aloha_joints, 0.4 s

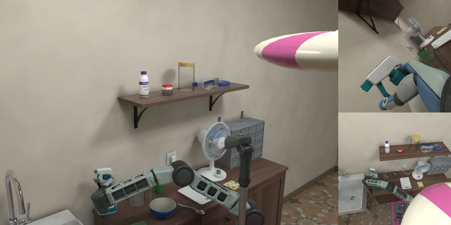R joints -57 49 9 60 87 -103 19, 822 511 1010, 100 -2 0, -2 -100 1, 70, tips 14 0 105, 18 85 105, 3 79 106, -11 90 102, -24 88 86. Camera -621 1254 1799, 74 -62 -25, -65 -76 0
[-0.995, 0.862, 0.160, 1.045, 1.514, -1.794, 0.329, 0.86, 0.014, 0.000, 0.105, 0.018, 0.085, 0.105, 0.003, 0.079, 0.106, -0.011, 0.090, 0.102, -0.024, 0.088, 0.086]

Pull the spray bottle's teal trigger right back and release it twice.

[-0.995, 0.862, 0.160, 1.045, 1.514, -1.794, 0.329, 0.07, 0.018, 0.047, 0.100, 0.018, 0.064, 0.108, 0.003, 0.057, 0.108, -0.011, 0.090, 0.102, -0.024, 0.088, 0.086]
